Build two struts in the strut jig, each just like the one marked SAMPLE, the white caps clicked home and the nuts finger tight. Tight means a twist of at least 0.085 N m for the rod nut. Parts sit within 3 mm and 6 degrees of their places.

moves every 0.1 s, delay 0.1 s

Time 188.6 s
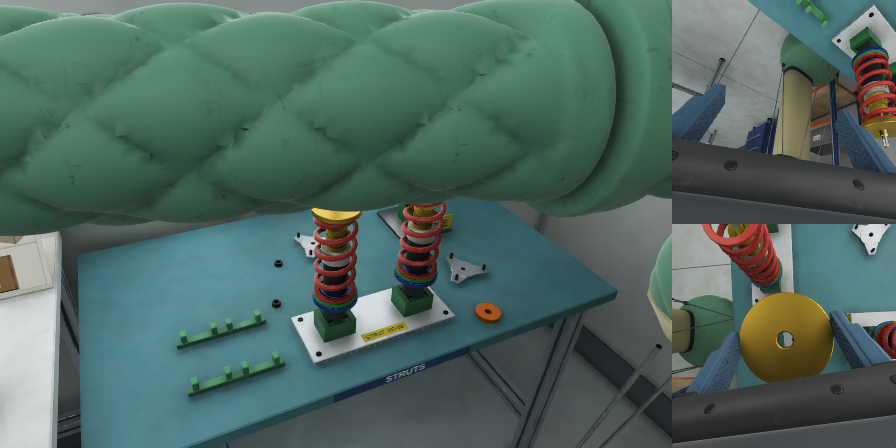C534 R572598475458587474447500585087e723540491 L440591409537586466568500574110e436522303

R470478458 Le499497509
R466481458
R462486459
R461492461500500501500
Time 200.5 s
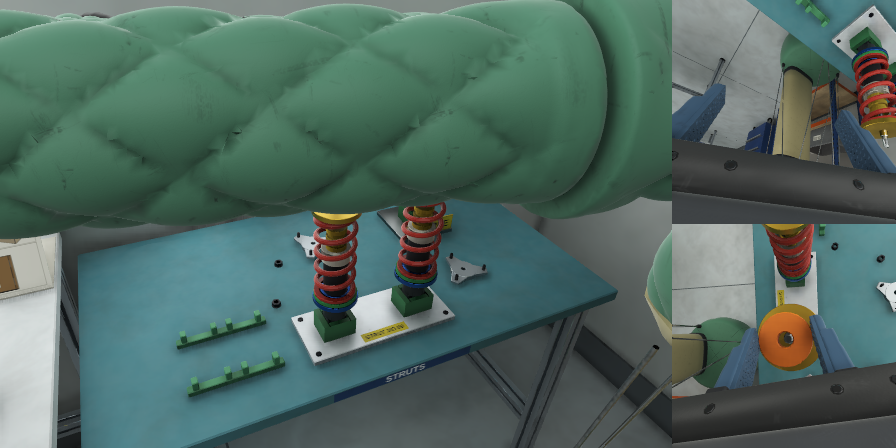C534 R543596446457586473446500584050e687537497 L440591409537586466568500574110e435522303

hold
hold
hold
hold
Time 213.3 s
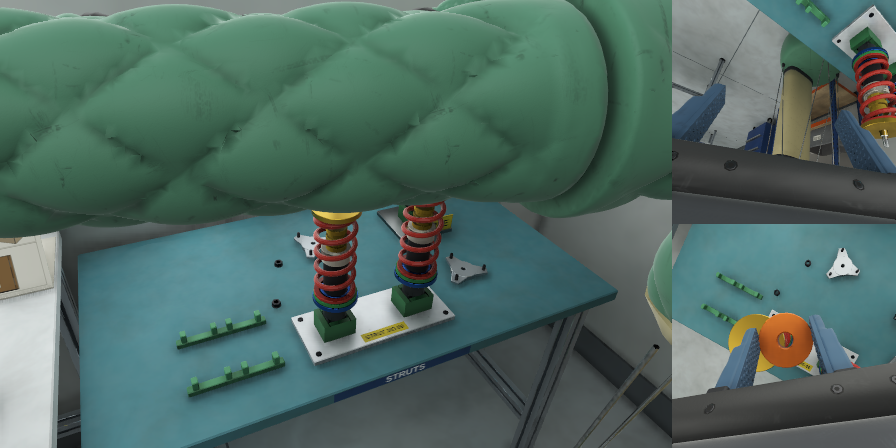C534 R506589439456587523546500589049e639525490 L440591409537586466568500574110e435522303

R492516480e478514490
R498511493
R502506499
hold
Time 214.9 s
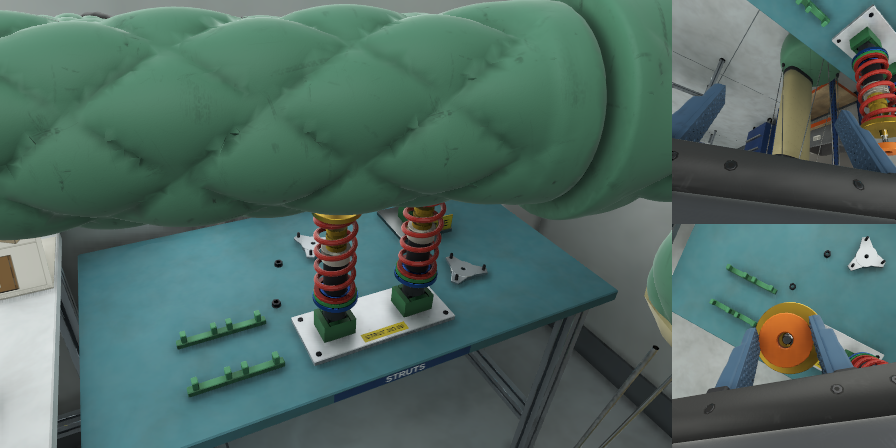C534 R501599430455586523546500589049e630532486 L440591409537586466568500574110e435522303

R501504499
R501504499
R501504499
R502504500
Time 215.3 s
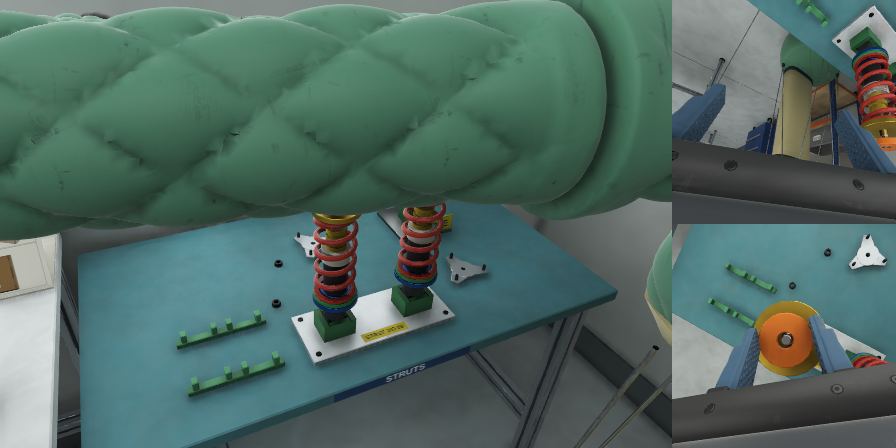C534 R501602430455586523546500589049e630534486 L440591409537586466568500574110e435522303

R502504500
R501504499
R501504499
R501504499
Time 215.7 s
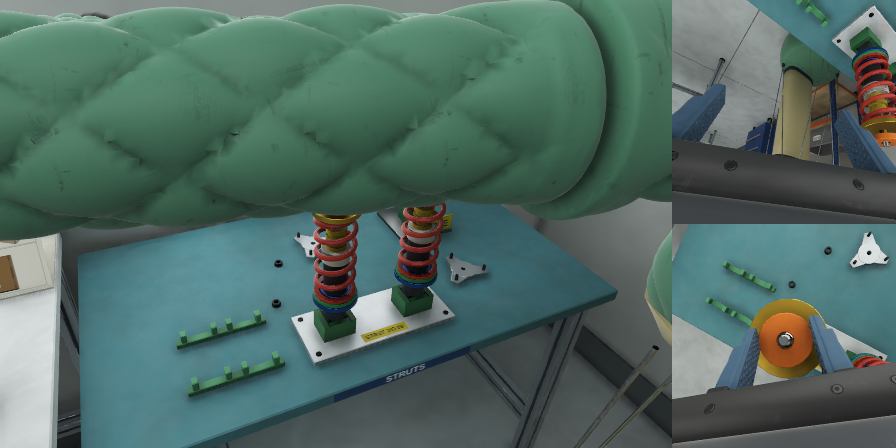C534 R501604430455586523546500589049e630535486 L440591409537586466568500574110e435522303

R502504500
R502504499
R502503499
hold
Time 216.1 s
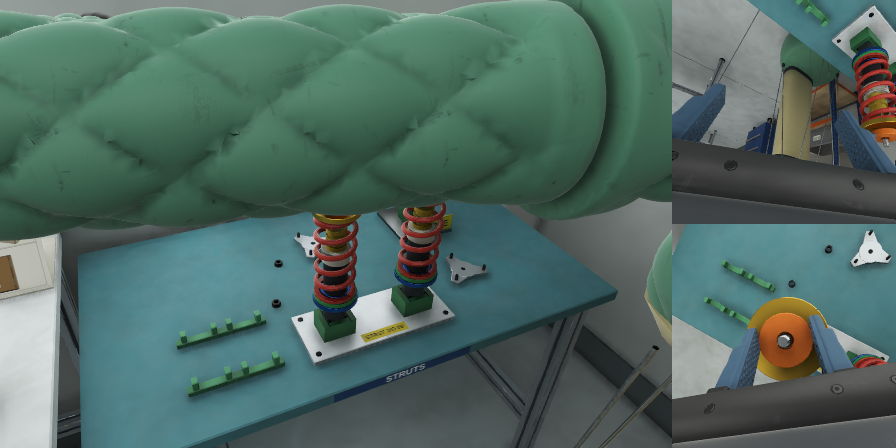C534 R501606430455586523546500589049e630537485 L440591409537586466568500574110e435522303

hold
hold
R501498499500500500527
hold
hold
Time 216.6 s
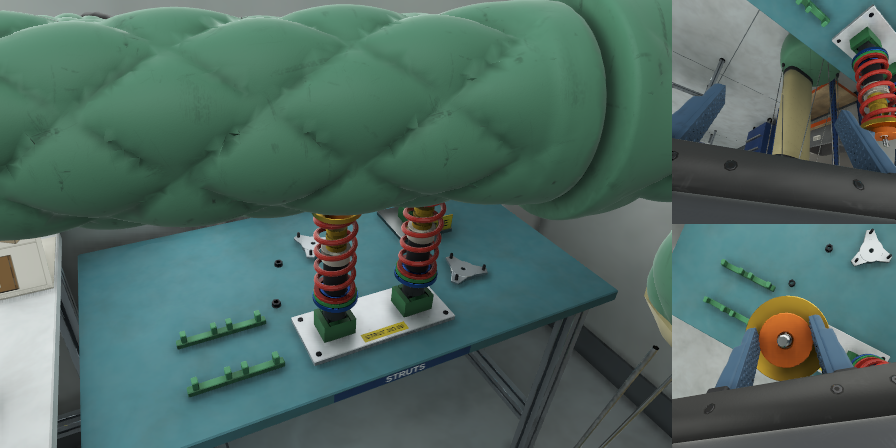C534 R501607430455586523546500589049e630537485 L440591409537586466568500574110e435522303

hold
hold
hold
R512495494500500500534e501496501
R524491489e506495503
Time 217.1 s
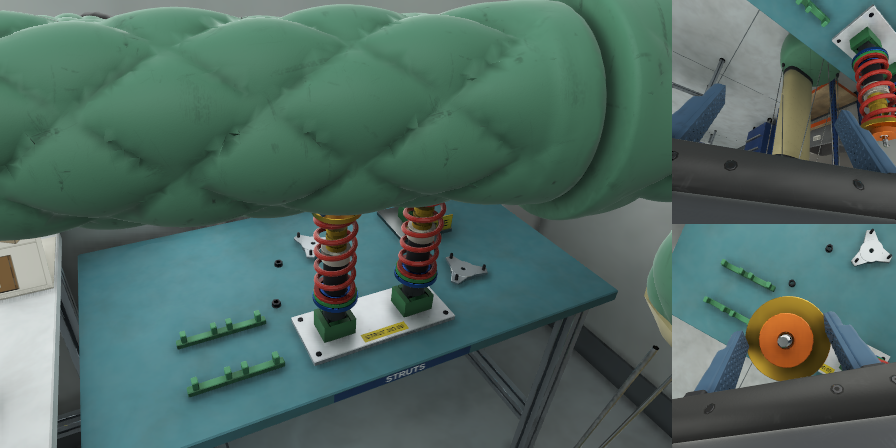C534 R501606430455586523546500589086e631536486 L440591409537586466568500574110e435522303

R537484485e515493507
R544480487500499500500e523493510
R541479508500497500500e533487513
R532482530500495500500
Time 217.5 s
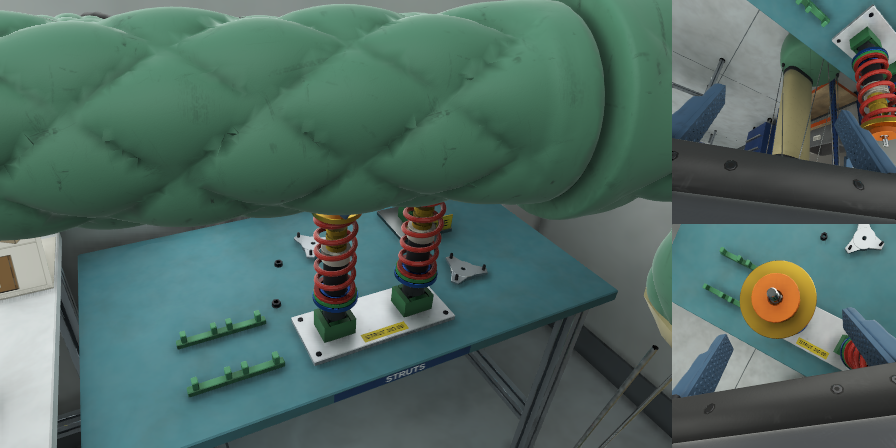C534 R516600425455586523545500589110e642532490 L440591409537586466568500574110e435522303

R519491547500494500500
R509502553500494500500
R499515550500494500500e523506505
R493524546500494500500e512509502
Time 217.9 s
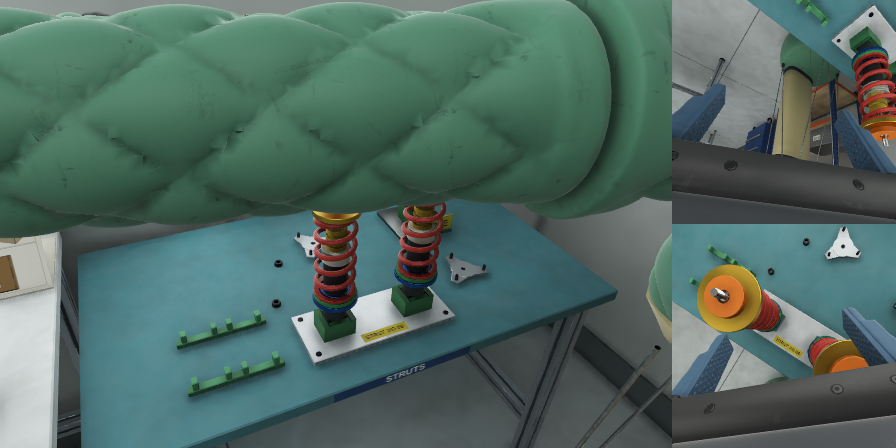C534 R523598442453586519539500592110e656529494 L440591409537586466568500574110e435522303

R488531542500494500500e504514500
R485535538500494500500
R483537535501495500500
R483539532501495500500
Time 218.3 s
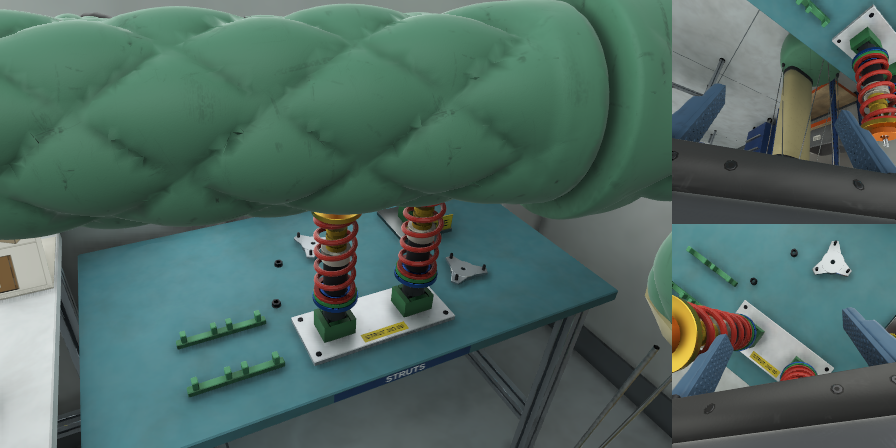C534 R518611461452587515530500595110e660534495 L440591409537586466568500574110e436522303

R481540531500495501500e482524493
R481541531500495501500e479523492
R480541531500495500500
R480540529500495500500
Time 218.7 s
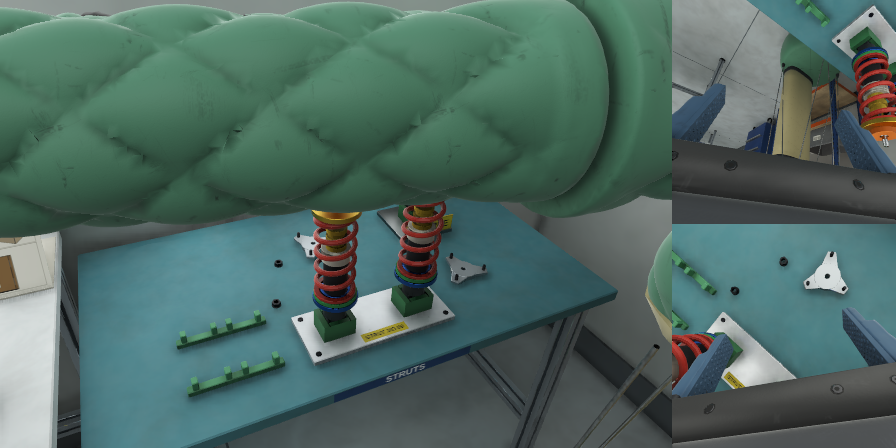C534 R510628475451587511523500597110e655543493 L440591409537586466568500574110e436522303

R480541530501496501500
R480541530501496501500
R480540531501495500500
R481539528500495500500
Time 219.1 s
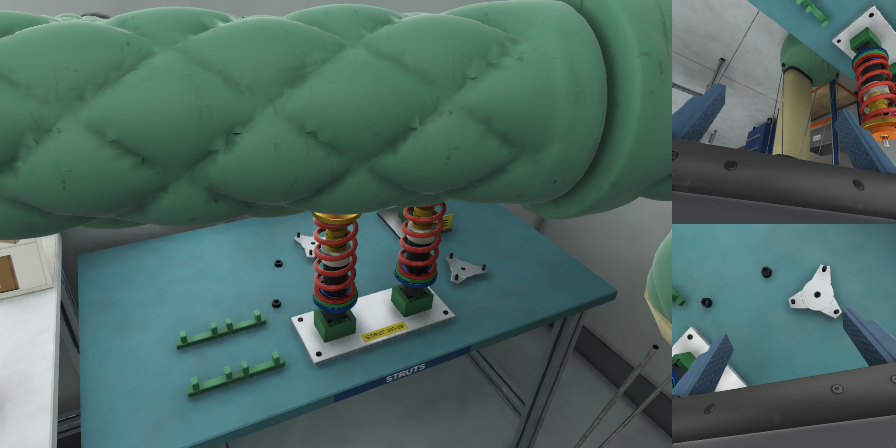C534 R501646488451587508517500599110e647554489 L440591409537586466568500574110e436522303

R483538522500496501500e468532479
R486537517
R489530509501499501500
R493524503
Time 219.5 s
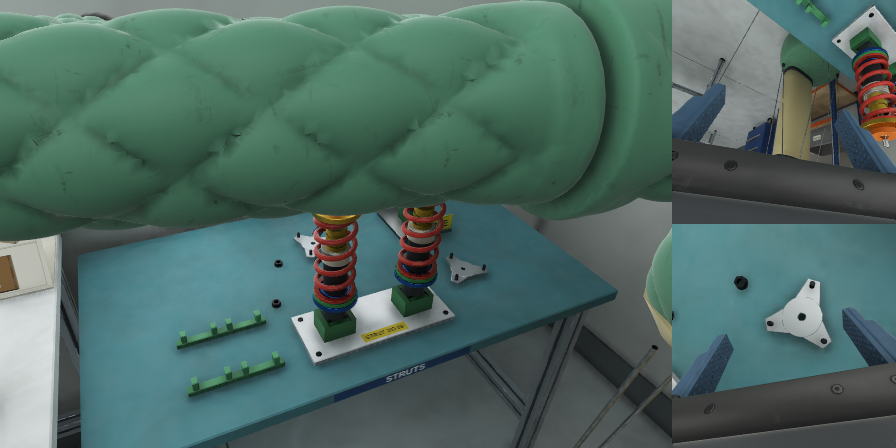C534 R493663499450587505511501599110e638564482 L440591409537586466568500574110e436522303

R497511499
R500503498
hold
hold
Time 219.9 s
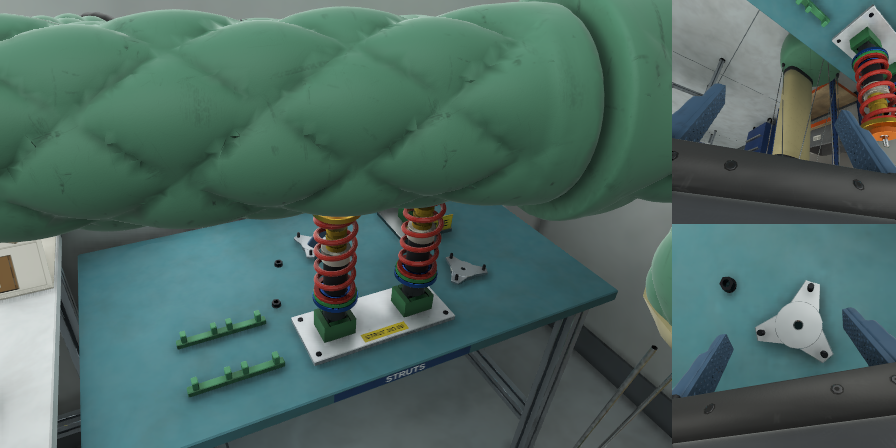C534 R491670500450586505510500599110e634569479 L440591409537586466568500574110e436522303

hold
hold
R499507499
R496517500
R494525499
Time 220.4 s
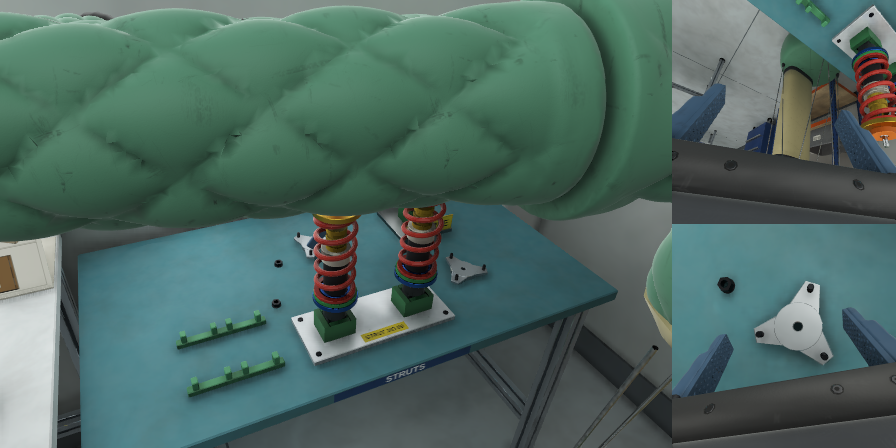C534 R490672500450586505510500599110e633570478 L440591409537586466568500574110e436522303

R495525500
R496518499
R499510500
R500502500
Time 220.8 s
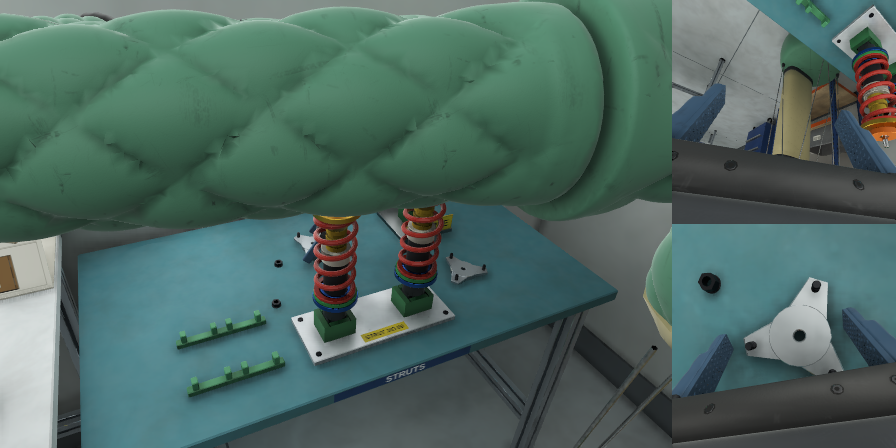C534 R488682500450586505510500599110e628578472 L440591409537586466568500574110e436522303

hold
hold
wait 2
R502498499500500500460
R502498498500500500460
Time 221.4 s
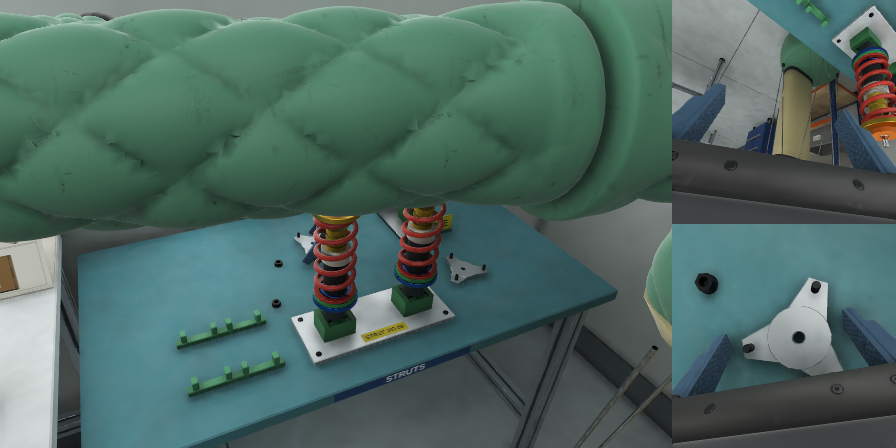C534 R488683500450586505510500599110e627579472 L440591409537586466568500574110e436522303

R502497499500500500460
R501497499500500500460
R501497499500500500490
R501497498501500500490
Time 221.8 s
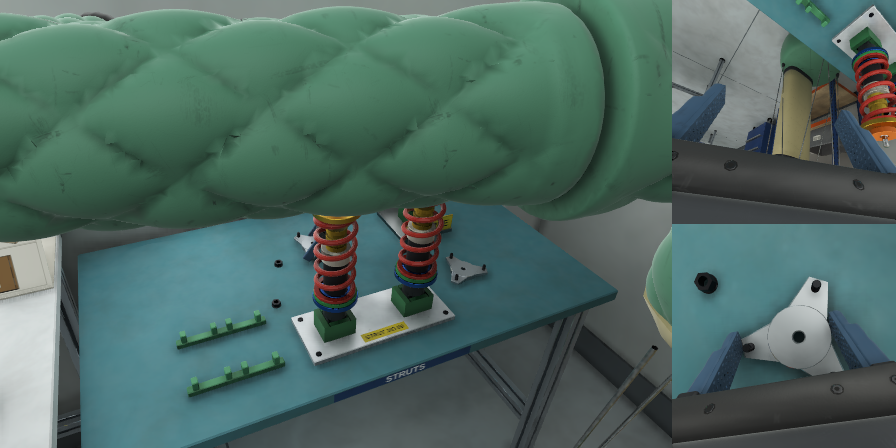C534 R488683500450587505510500599085e627579472 L440591409537586466568500574110e436522303

R502497499501500500490
hold
hold
hold
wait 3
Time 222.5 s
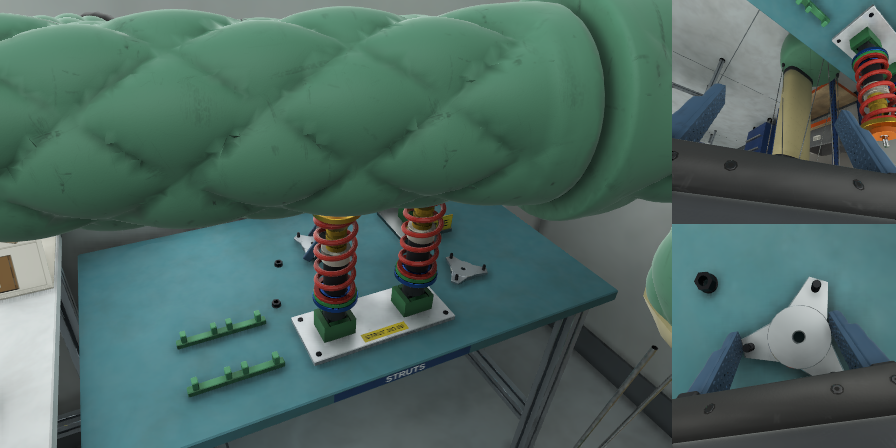C534 R488683500450587505510500599085e627578472 L440591409537586466568500574110e436522303

hold
R501496499
hold
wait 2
R502486498
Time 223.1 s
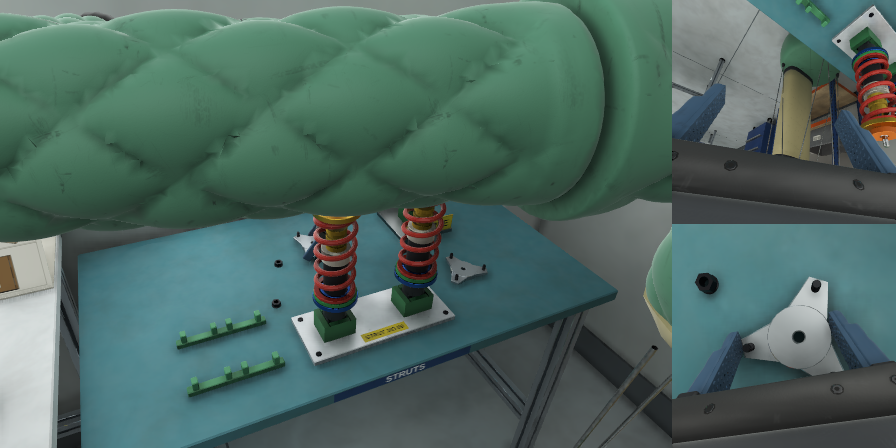C534 R488683500450587505510500599085e627578472 L440591409537586466568500574110e436522303

R502472497500501500500
R503456493500502500500
R504448487500503500500
R505444483500504500500
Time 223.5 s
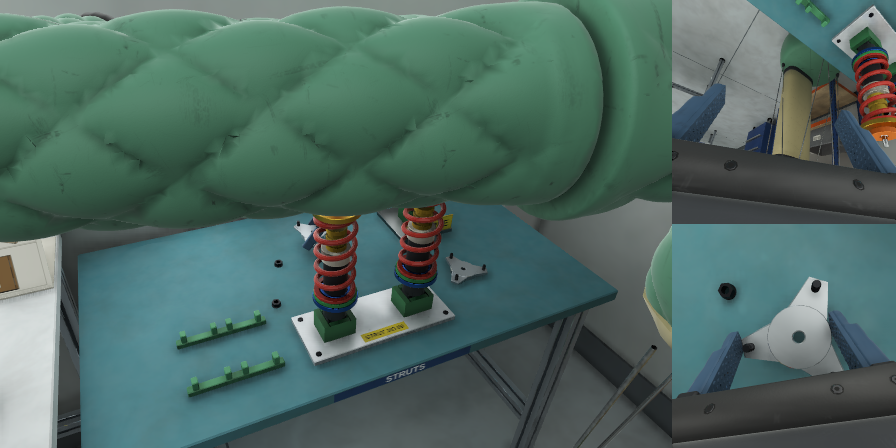C534 R488671498450587506512500599085e630572476 L440591409537586466568500574110e436522303

R504445478500506500500e502467512
R505447477500506500500e501468510
R504447476500506500500e500471508
R505447478499506500500e501472507
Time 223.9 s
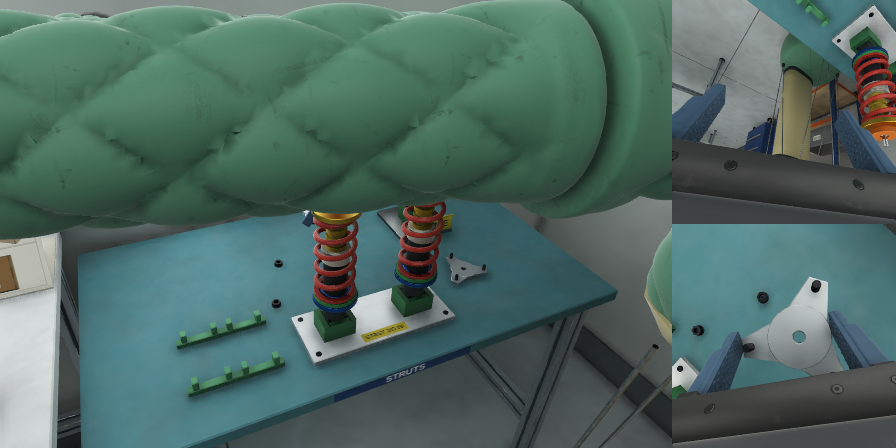C534 R490649490451586511520499598085e635556484 L440591409537586466568500574110e436522303

R505447477499506500500
R505446477500506500500
R505448476500506499500
R506448476500507499500
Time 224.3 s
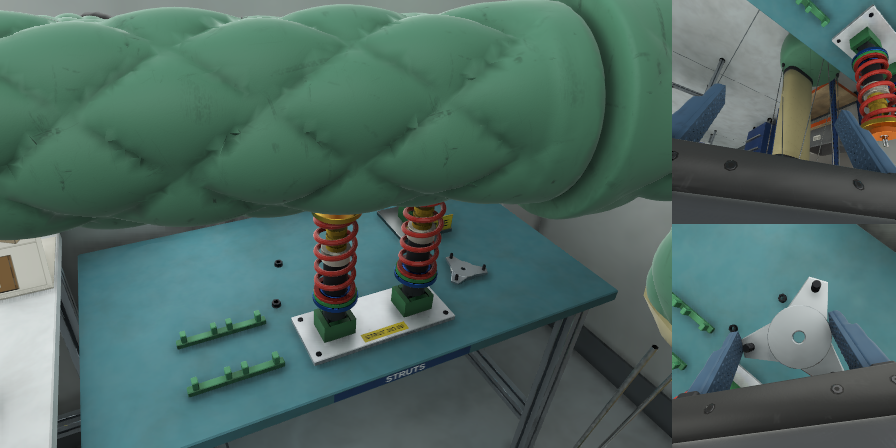C534 R491625479452586515530500595085e638540488 L440591409537586466568500574110e436522303

R506449474500507500500e492473500
R506451470500507500500
R506453466500507500500
R507458462500507500500
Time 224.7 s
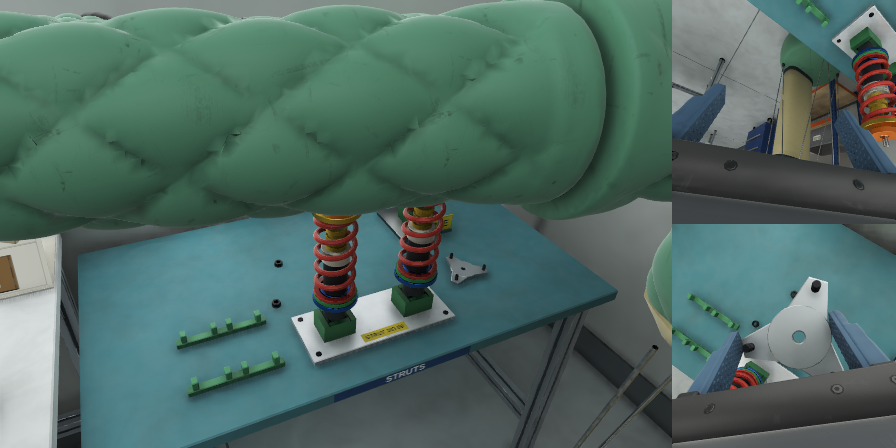C534 R493605468454586520540500592085e638528489 L440591409537586466568500574110e436522303

R508462457500507500500
R509469454500507500500e482486493
R510475449500507500500e479486491
R509482448500507500500e477491490
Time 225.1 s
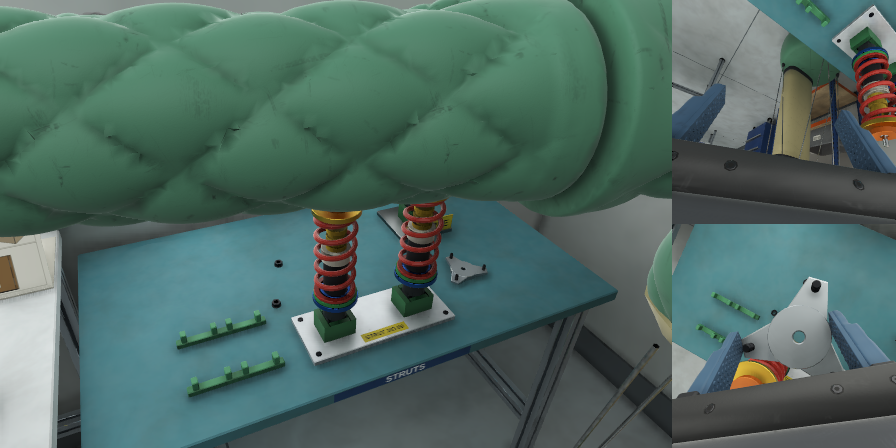C534 R496593451456586524548500588085e635522488 L440591409537586466568500574110e435522303

R509490448500507500500e474498488
R508500452500506500500e475504488 Le499497509
R508511463500504499500e477512489
R505513479500502500500e484513492
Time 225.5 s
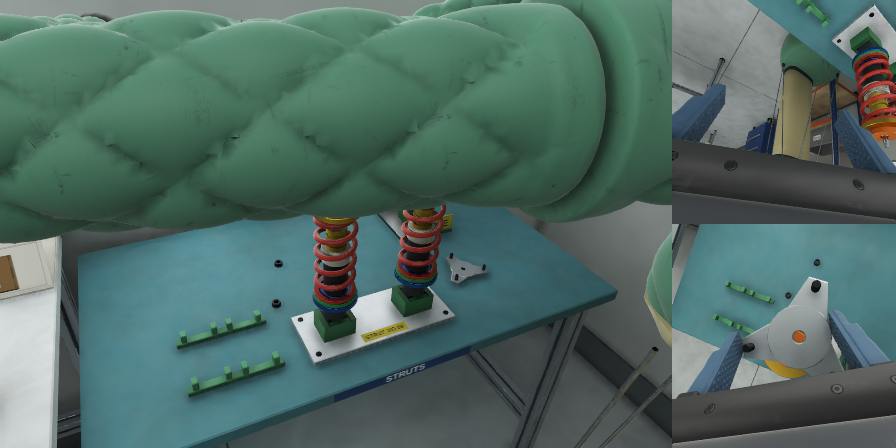C534 R499591431458586528556500583085e627519484 L440591409537586466568500574110e435522303

R503512492 Le499499508
R502507499
hold
R502499499
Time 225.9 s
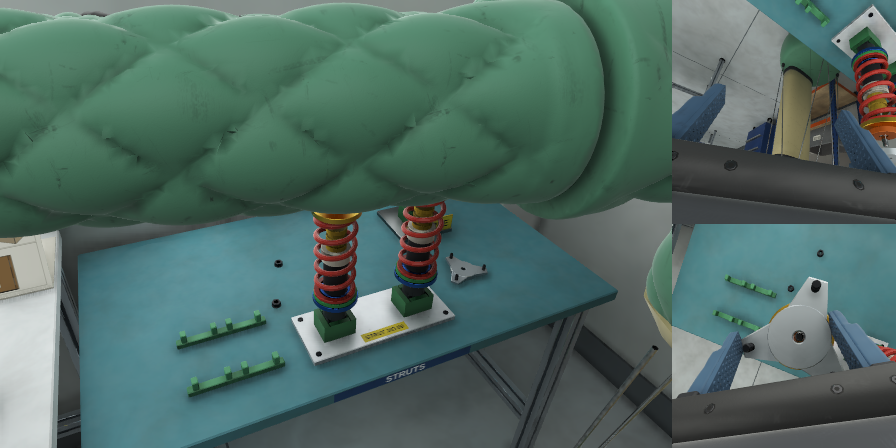C534 R499596428458586529557500582085e624521483 L440591410537586466568500574110e435522303

R502497498500500500500
R501498498
R501500499
R502502499
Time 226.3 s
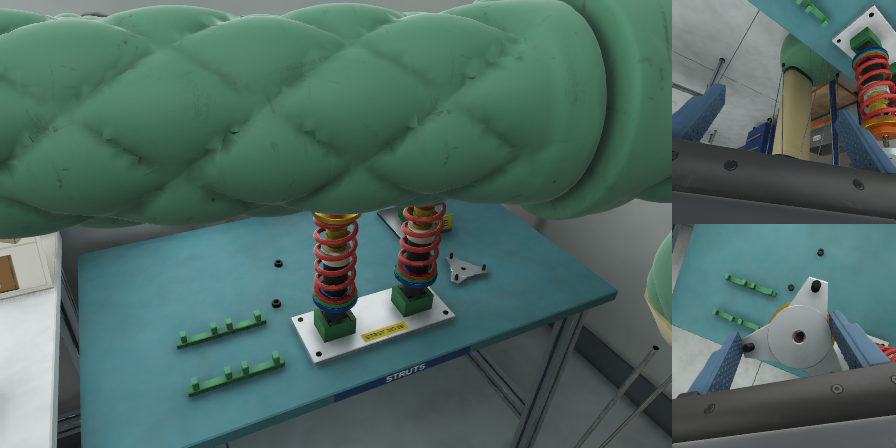C534 R499596427459586529557500582085e623522483 L440591409537586466568500574110e435522303

R502503499
R502504499500501500500
R502503499
R502503499
